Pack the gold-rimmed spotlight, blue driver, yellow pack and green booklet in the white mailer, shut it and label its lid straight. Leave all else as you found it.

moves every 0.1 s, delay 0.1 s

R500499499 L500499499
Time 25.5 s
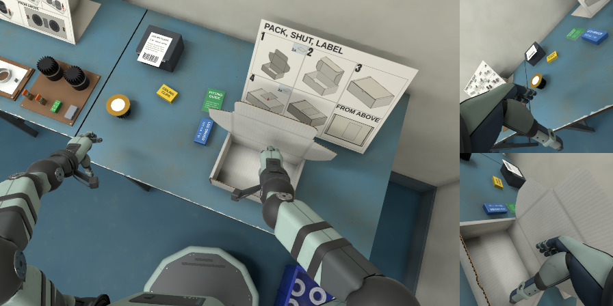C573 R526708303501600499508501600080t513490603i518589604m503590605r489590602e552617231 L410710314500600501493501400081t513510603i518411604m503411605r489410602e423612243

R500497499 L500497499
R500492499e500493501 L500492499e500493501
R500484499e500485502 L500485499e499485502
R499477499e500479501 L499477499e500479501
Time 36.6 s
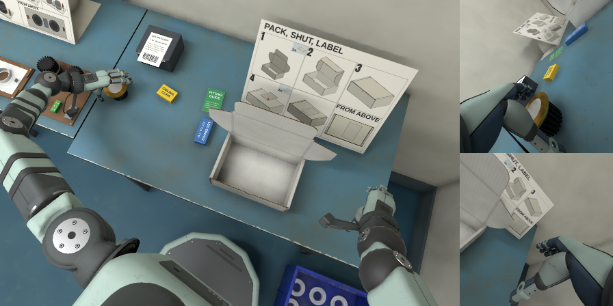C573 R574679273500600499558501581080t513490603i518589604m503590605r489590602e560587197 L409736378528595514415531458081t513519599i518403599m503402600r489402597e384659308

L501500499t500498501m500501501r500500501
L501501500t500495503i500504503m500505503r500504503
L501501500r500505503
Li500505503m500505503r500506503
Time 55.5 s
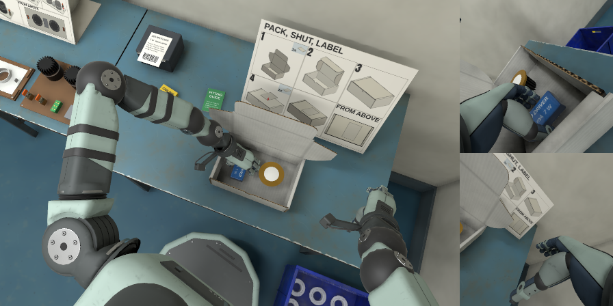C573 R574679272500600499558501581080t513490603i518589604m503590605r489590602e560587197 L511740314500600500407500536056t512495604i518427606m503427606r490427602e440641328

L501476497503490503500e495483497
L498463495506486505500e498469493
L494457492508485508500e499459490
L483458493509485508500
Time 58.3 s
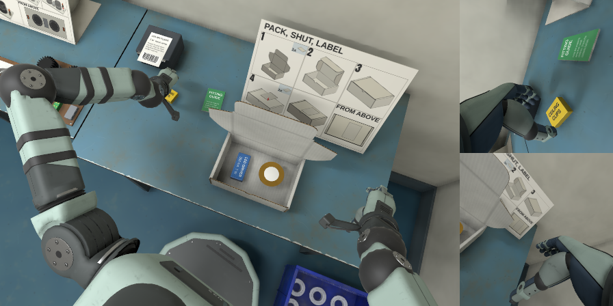C573 R574679272500600499558501581080t513490603i518589604m503590605r489590602e560587197 L452728375470594516453500412056t512495604i518426606m503426606r490426602e410633322

L493520504500509500500t500503500i500497500m500497500r500497500
L491524503500508500500
L494520503501505500500
L497519503
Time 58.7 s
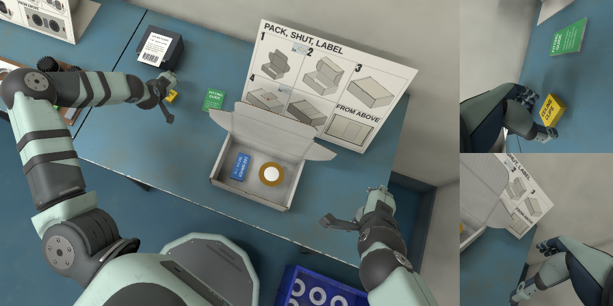C573 R574679273500600499558501581080t513490603i518589604m503590605r489590602e560587197 L450736377471594518445500416061t512498605i518424606m503424606r490423602e408637322

L499517502500501499500
L500510501
hold
hold
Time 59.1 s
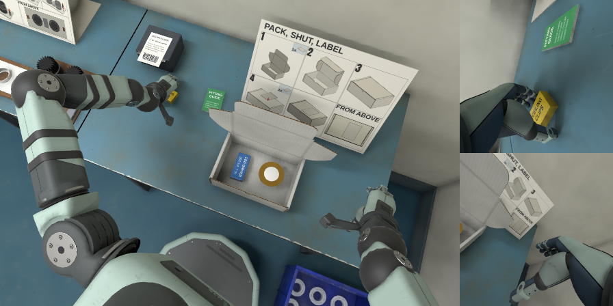C573 R574679273500600499558501581080t513490603i518589604m503590605r489590602e560587197 L449742378472594519444500417062t512498605i518424606m503423606r490423602e410641324

L500499498
Lt500498500i500501500m500501500r500502500
Lt500495500i500504500m500505500r500505500
Lt500492500i500508500m500508500r500509500
Lt500490500i500510500m500510500r500510500
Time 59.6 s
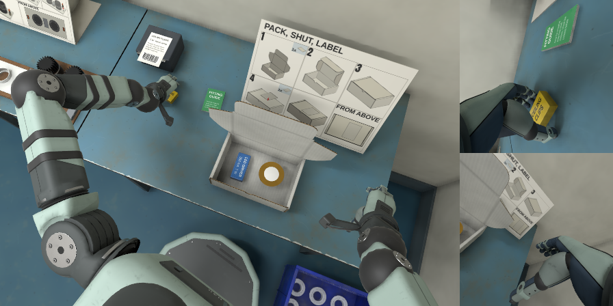C573 R574679273500600499558501581080t513490603i518589604m503590605r489590602e560587197 L449742378472594519444500417059t512496605i518425606m503425606r490425602e410641324

Lt500489500i500511500m500511500r500511500
Lt500496500i500504500m500506500r500505500
Lt500497500i500505500m500505500r500504500
Li500502499m500501499r500504500
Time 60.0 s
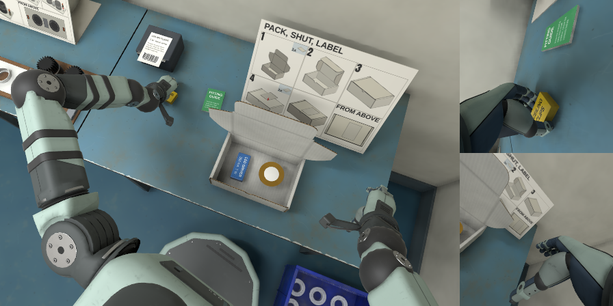C573 R574679273500600499558501581080t513490603i518589604m503590605r489590602e560587197 L449742378472594519444500417038t513486605i518435606m503436606r490437602e410641324

Lt500492499i500505499m500502499r500505500
Lt501486498i500507499m500503499r500502500
L500497499t501485497m500504499r500502499
L500490499500501500500t501485497i500508499m500505499
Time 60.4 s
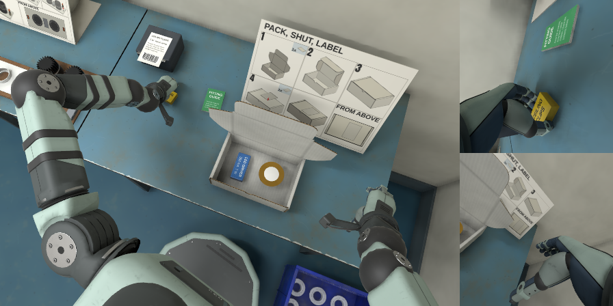C573 R574679273500600499558501581080t513490603i518589604m503590605r489590602e560587197 L449742378472594519444500417036t513485605i518437605m503437605r489439602e410641324

L501481497500504500500t500485497i500509499m500506499
L503474491499509500500
L507471483497515499500e475488485
L511473474497518499500e474492484
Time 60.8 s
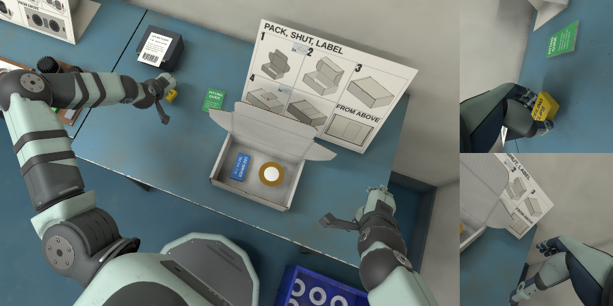C573 R574679273500600499558501581080t513490603i518589604m503590605r489590602e560587197 L450735376474594520437499423035t513485605i518437606m503438606r489439602e406637322

L514477467497519500500e477495485
L517480461497518500500
L520482457497518500500
L521482454497518500500
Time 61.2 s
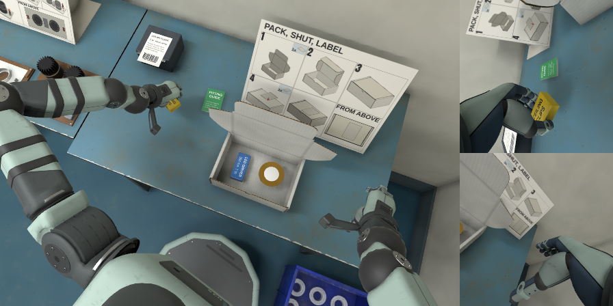C573 R574679273500600499558501581080t513490603i518589604m503590605r489590602e560587197 L456725362481596522418497442035t513485605i518437606m503438606r489439602e395634315

L521483452498518500500
L521483452498518500500
L524483453499518499500
L528484456499518499500t499486497
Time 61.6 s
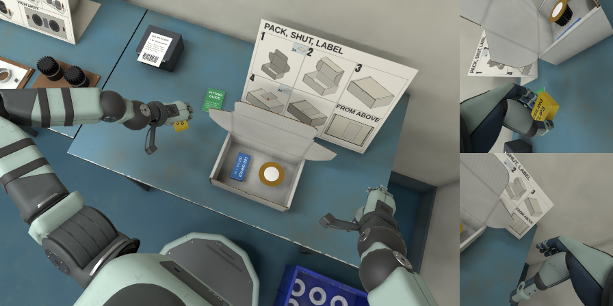C573 R574679273500600499558501581080t513490603i518589604m503590605r489590602e560587197 L466719343486596523406495466035t513485605i518437606m503438606r489439602e391632311

L533487459500517499500
L538490464500518499500
L543492469501518498500e537485517
L546495473502518498500
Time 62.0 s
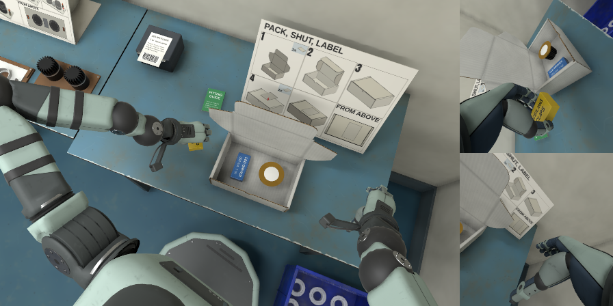C573 R574679273500600499558501581080t513490603i518589604m503590605r489590602e560587197 L480714327494596526400497491035t512486604i518438606m503438606r489439602e399625314

L548497476502518497500
L548499480502518497500
L545502483503518498500
L537505487504518498500
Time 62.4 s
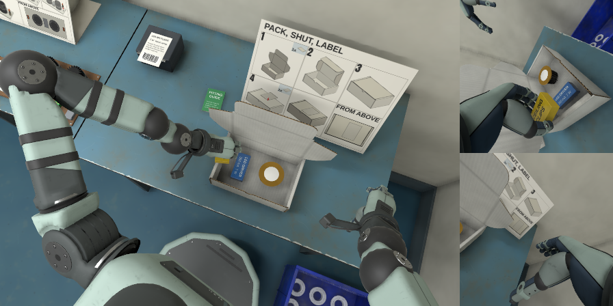C573 R574679273500600499558501581080t513490603i518589604m503590605r489590602e560587197 L500713318505595529401500516035t512486604i518438606m503438606r489439602e419620320

L528507490504517498500
L515505494502511499500
hold
hold
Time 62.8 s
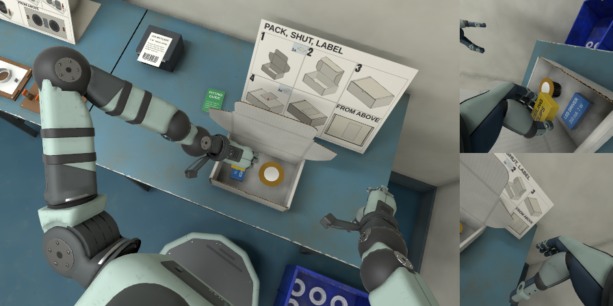C573 R574679273500600499558501581080t513490603i518589604m503590605r489590602e560587197 L511716314512594532407500536035t512486604i518438606m503438606r489439602e432622323

L499500500500500499500
hold
hold
hold
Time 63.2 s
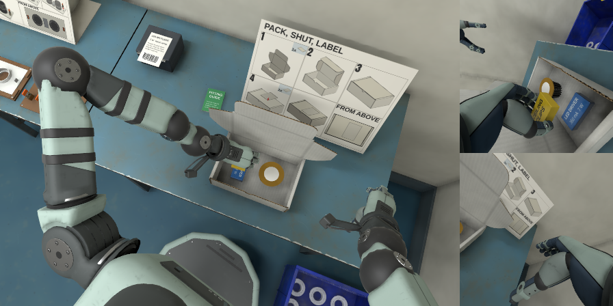C573 R574679272500600499558501581080t513490603i518589604m503590605r489590602e560587197 L511716314513594532407501536035t512486604i518438606m503438606r489439602e431622323

L499499499
hold
L498499499
hold
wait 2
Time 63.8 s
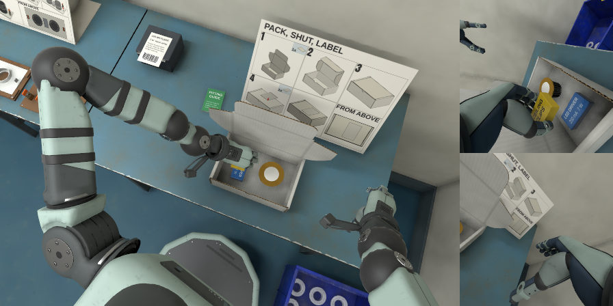C573 R574679272500600499558501581080t513490603i518589604m503590605r489590602e560587197 L510716314513594532407501536035t512486604i518438606m503438606r489439602e431622323

L500514500
L500530500
L499539500
L499538500e509531510
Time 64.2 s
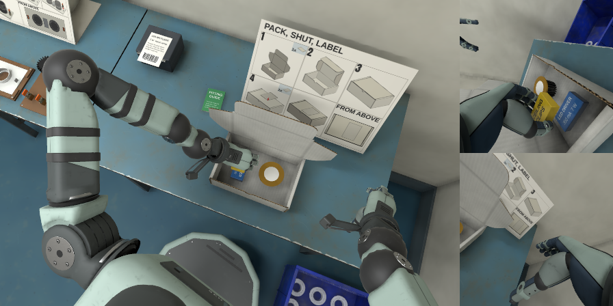C573 R574679272500600499558501581080t513490603i518589604m503590605r489590602e560587197 L510724314512594532407500536035t512486604i518438606m503438606r489439602e433626325

L499530499
L499520498
L500509498
L500503499
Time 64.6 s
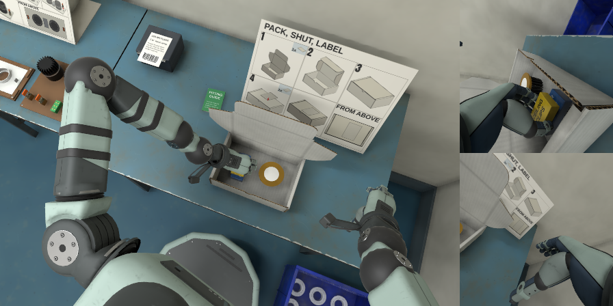C573 R574679273500600499558501581080t513490603i518589604m503590605r489590602e560587197 L510735314512594532407500536035t512486604i518438606m503438606r489439602e436637328

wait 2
L499499499t500488498i499506499m501503499r500501500
Lt500496500i500502500m500501500
Lt500501500i500499500m500499500r500499500
hold
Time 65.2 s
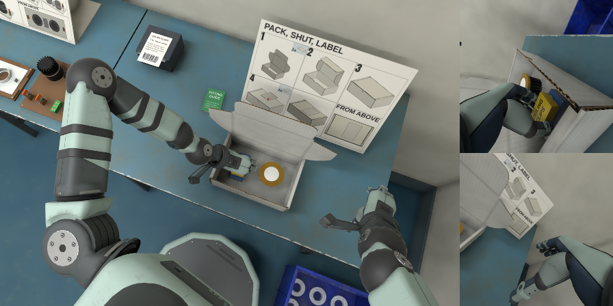C573 R574679273500600499558501581080t513490603i518589604m503590605r489590602e560587197 L510736315512594532407500536037t512487605i518437606m503438606r489439602e437637328

Li500499500m500499500r500499500
Lt500501500i500499500m500499500r500499500
Lt500503500i500497500m500497500r500497500
Lt500507500i500493500m500493500r500492500
Lt500508500i500491500m500490500r500489500
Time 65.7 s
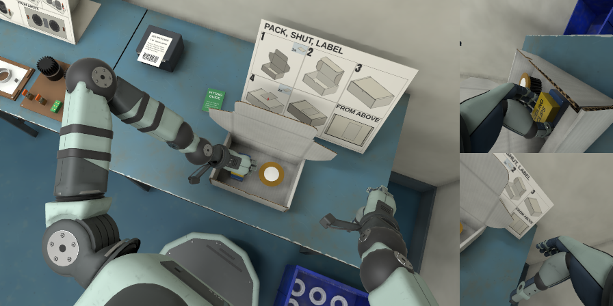C573 R574679272500600499558501581080t513490603i518589604m503590605r489590602e560587197 L510735315512594532407500536041t512489605i518435606m503436606r489437602e437637328

Lt500505500r500492500
hold
hold
L500497499m500500499
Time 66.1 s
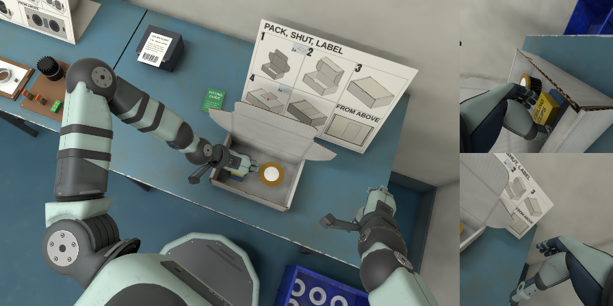C573 R574679272500600499558501581080t513490603i518589604m503590605r489590602e560587197 L510735314512594532407500536057t512495605i518427606m503426606r489427602e437637328

L500486499
L499474499
L498466500t500499500
L498465503500500501500
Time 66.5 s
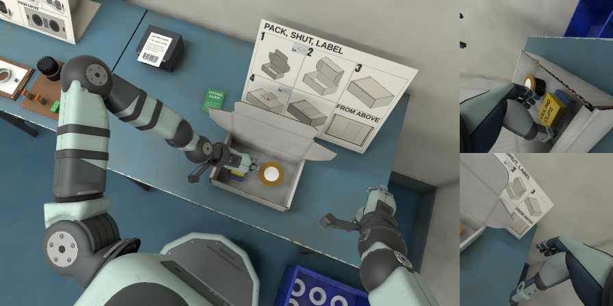C573 R574679273500600499558501581080t513490603i518589604m503590605r489590602e560587197 L510730315513594532407500536057t512496605i518426606m503426605r489426602e435633327

L496465509498499501500
L494468514496499501500e479482491
L495480511497499501500
L498492504
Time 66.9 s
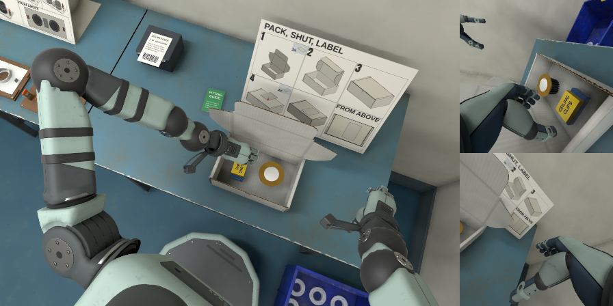C573 R574679272500600499558501581080t513490603i518589604m503590605r489590602e560587197 L509716318512595529406501535056t512495605i518426606m503426605r489426602e428623323

hold
hold
hold
hold
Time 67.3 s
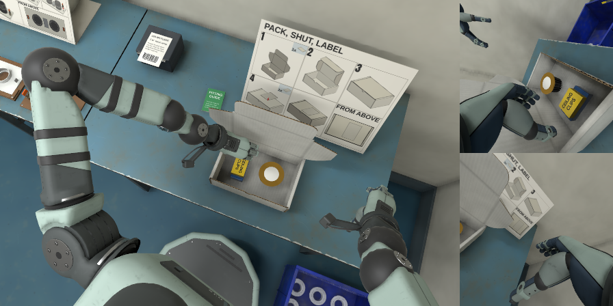C573 R574679273500600499558501581080t513490603i518589604m503590605r489590602e560587197 L509714319511595528406500535056t512495605i518426606m503426605r489426602e427622323

hold
L500500499
hold
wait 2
Lt500501500m500501500
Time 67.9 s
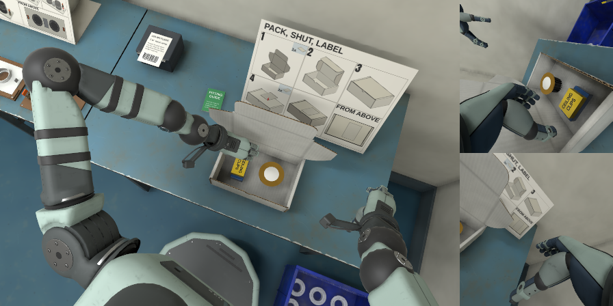C573 R574679273500600499558501581080t513490603i518589604m503590605r489590602e560587197 L509714319511595528406500535056t512495605i518426606m503426605r489426602e427622323

Lt500504500i498495500m500510498r500505499
Lt500509500i497490499m501525486r501523492
Lt501513499i496487498m502534467r502538472
Lt500511498i496490498m502524463r502532461
Lt500507499m501511475r502515468
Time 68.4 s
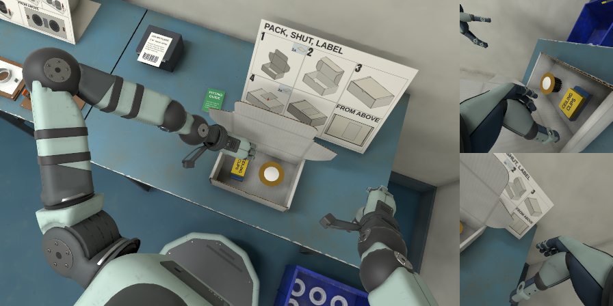C573 R574679272500600499558501581080t513490603i518589604m503590605r489590602e560587197 L509714319511595528406500535057t513504604i515416605m504453589r490452591e427622323

Li499498500r501503484
Lm500501496r500501494
Lm500500498r500500495
L489494501499499500500t500493501i500503501r500499496
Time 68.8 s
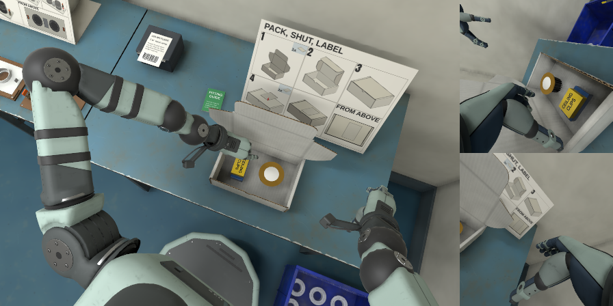C573 R574679272500600499558501581080t513490603i518589604m503590605r489590602e560587197 L509714319511595528406500535061t512511603i513411604m505464564r492467559e427622323

L472485504496498500500i500505501
L457480507495498500500t500493502
L450481509497498499500t500499500i500500499
L449485512498498499500t500497501i500498500
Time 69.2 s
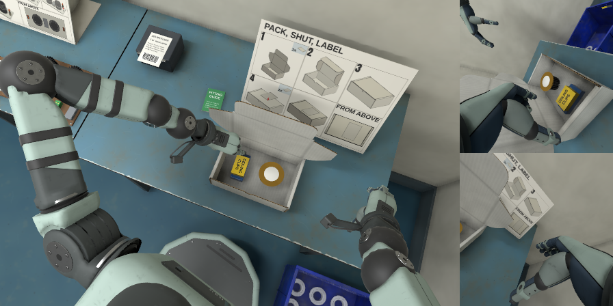C573 R574679273500600499558501581080t513490603i518589604m503590605r489590602e560587197 L499710321510596525405502533050t513504605i513419606m505464563r492466555e414621319

L450488515498498499500t500492501i500503501m500500498r500500499e441526473
L453491521497498500500t500486501i500510501m500500497r500500497e448534474
L457494528496498500500t500487501i500512502e461543480
L464500536496498501500t500508498i500493498m500500502r500500501e480533491
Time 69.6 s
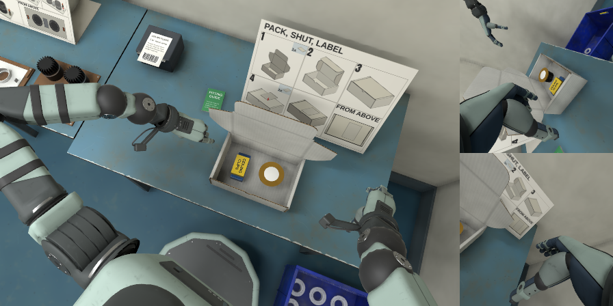C573 R574679272500600499558501581080t513490603i518589604m503590605r489590602e560587197 L479705328512597521405505530040t513496606i513423607m505464561r492466554e389631309

L474507543495498502500i500490498e504504505
L487513547494498503500t500512499
L502517547494498503500i500494498r500500501
L515521544495499503500t500501500
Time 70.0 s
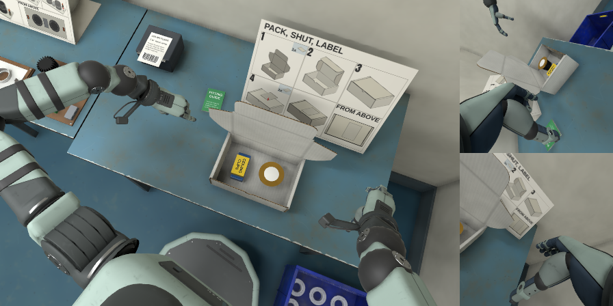C573 R574679273500600499558501581080t513490603i518589604m503590605r489590602e560587197 L467707345510599514404506527048t513503605i513422607m505464562r492466555e388636309

L524524540496499503500
L529525536497499503500
L532525533497499503500
L533527530496499503500
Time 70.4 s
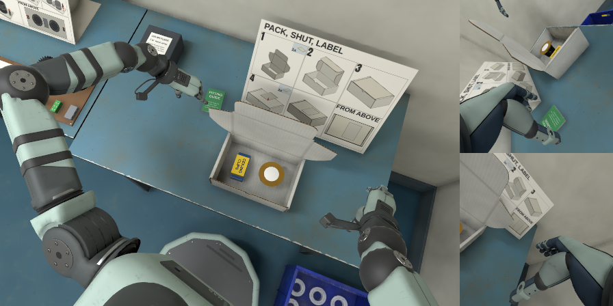C573 R574679273500600499558501581080t513490603i518589604m503590605r489590602e560587197 L476717362505600507403503526049t513504605i513420606m505464563r492466555e410633322

L532531526494498503500
L524527518495498502500
L512514508
hold
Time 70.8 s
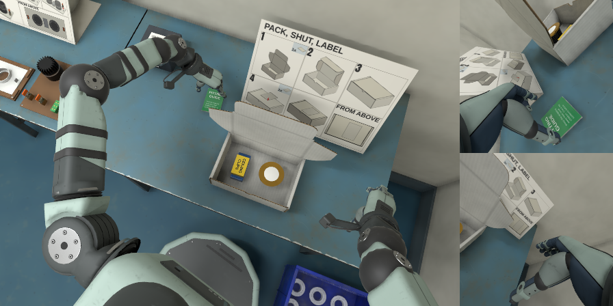C573 R574679273500600499558501581080t513490603i518589604m503590605r489590602e560587197 L488728372500600500403500524050t513504605i513420606m505464563r492466555e432645329

hold
hold
hold
hold
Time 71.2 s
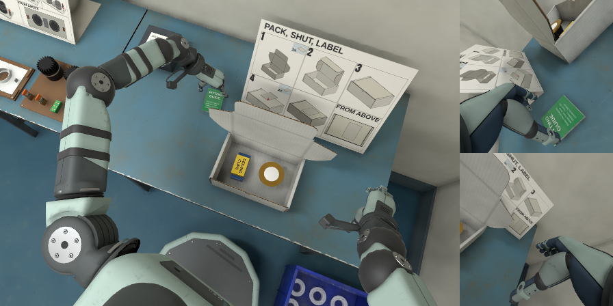C573 R574679272500600499558500581080t513490603i518589604m503590605r489590602e560587197 L489730373500600500403500524050t513504605i513420606m505464563r492466555e433646329

hold
L500499499
hold
hold
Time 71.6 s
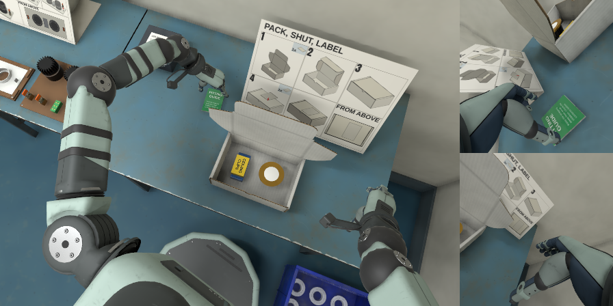C573 R574679273500600499558501581080t513490603i518589604m503590605r489590602e560587197 L489730373500600500403500524050t513504605i513420606m505464563r492466555e433646329

hold
L497514497
L494527495500501500500
L495529496
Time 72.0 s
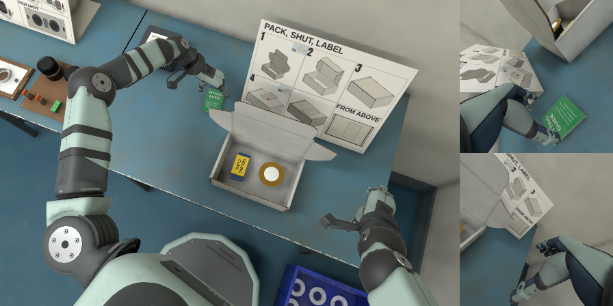C573 R574679272500600499558501581080t513490603i518589604m503590605r489590602e560587197 L489732373500600500403500524050t513504605i513420606m505464563r492466555e433647329

L498521498
L499517498
L500514498
L501508498
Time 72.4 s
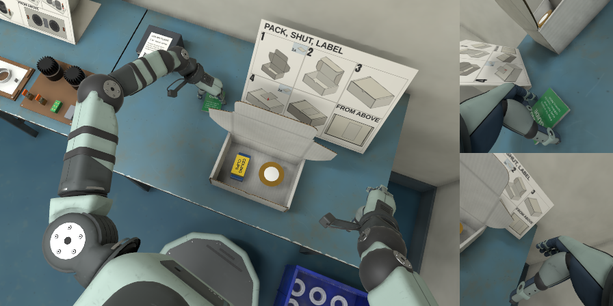C573 R574679273500600499558501581080t513490603i518589604m503590605r489590602e560587197 L487743372500600500403500525050t513504605i513420606m505464563r492466555e435655329

Lt500495501i500499500m500500499
Lt500488502i500505501m500500498r500500498
Lt500482502i500511502m500500497
Lt500483502i500510502m500500497r500500497
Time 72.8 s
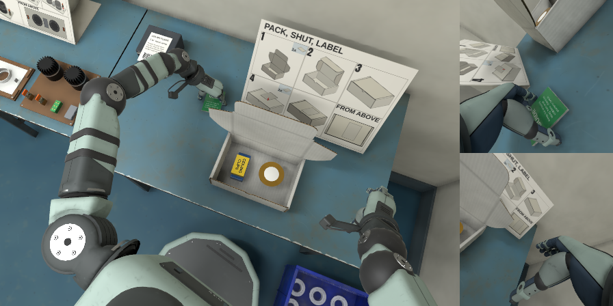C573 R574679272500600499558500581080t513490603i518589604m503590605r489590602e560587197 L488743372500600500403500525051t513505604i513420607m505463562r492466555e436656329

L499507498t500485501m500500497
L498509498t500488501i500505501m500500497r500500498
Lt500489501r500500498
Lm500500497r500500498
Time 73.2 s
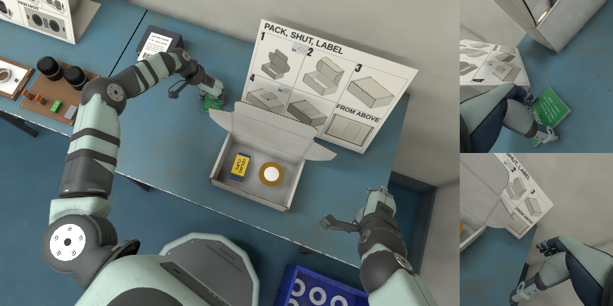C573 R574679272500600499558501581080t513490603i518589604m503590605r489590602e560587197 L488743372500600501403500525044t513501605i513425608m505463558r492466552e436656329

Lr500500498
hold
R500500501500499500500t500502501i500498501m500498500r500498500 L498509498t500490501m500500498r500499498
R501499501501493500500t500505501i500495501m500495500r500495500 L498504498
R502498502502487499500t500508501i500492501m500492500r500492500 L498498498
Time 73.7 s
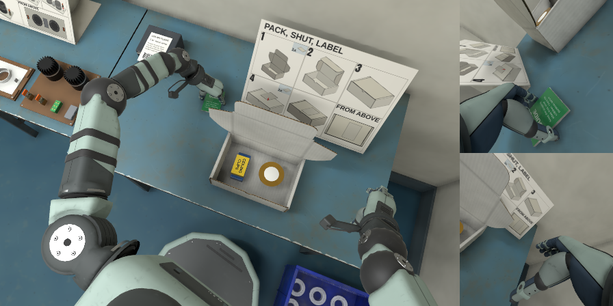C573 R574679272500600499557500582080t513491604i518588605m503588605r489588602e560587197 L488743372500600500403500525043t513500605i512425607m505463554r492465549e436656329

R503498503502483499500t500509500i500491500m500490500r500490500 L499492498i501503500m500499499r500499499
R504499502502483499500t500510500i500490500m500489500r500490500 L498485497t500494500
R505499501502483499500t500511500i500490500m500489500r500490500 L493473494500501499500t500496500i500504500
R505500502502483499500t500511500i500490500m500489500r500489500 L487465489i500505501
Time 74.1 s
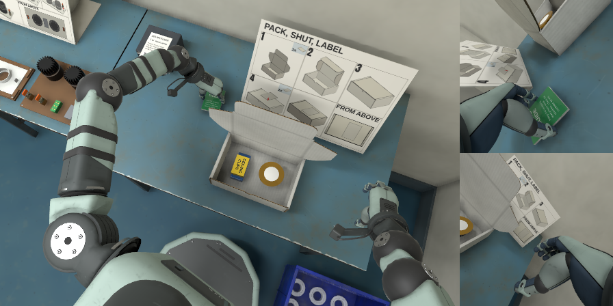C573 R576679274501600502537498593060t513503604i518575605m503576605r490576602e566591191 L487739372500600500403500525038t512494606i513425607m505462553r492464547e434653329

R506502504503483498500t500503500i500499500m500499500r500494500 L478464481501501499500t501496499i500506500
R506503505502483498500t500507500i500497500m500499500r500495500 L471469471e457468488
R506503505502483498500t500501500m500497500r500499500 L468475462500501500500i500505500e453475484
R506502506502482499500i500500499m500499500r500498500 L470480456500502500500
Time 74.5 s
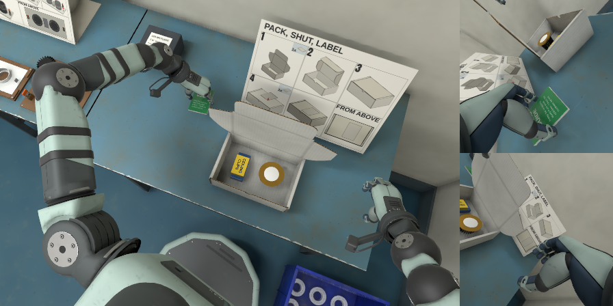C573 R578680276502600505512495599046t513511605i518569606m503570605r490568602e572597188 L478726363502600501403501526038t513495605i513426607m505462553r492464547e420639327

R506502505502483499500t500504500i500497500m500498500 L477483452t500494499
R507502505502483498500t500501500i500498500m500498500 L484485450499502500500
R507502506502483497500t500502500m500499500 L496487448499503500500
R507502506502483498500t500506500i500496500m500497500 L508489449500503500500t500496500
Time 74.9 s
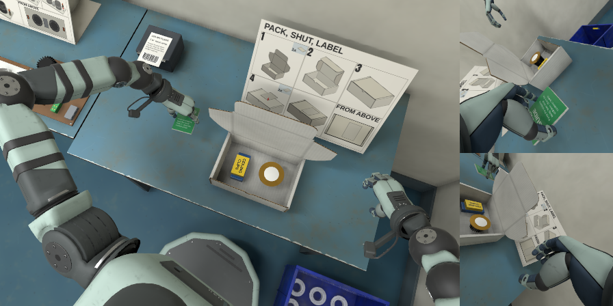C573 R581681279503600508487492599041t513513605i518566605m503567605r490566602e577601188 L469719344502600500404502528038t513494604i513425607m505462553r492464547e401632318

R507501507502483498500t500501500i500499500m500499500 L523491455500503501500
R508502506502483497500t500499500m500499500 L535493462
R508502507502483497500 L544496469499502501500
R508503506502483497500t500498500 L548498474499502501500t500495500e542490518
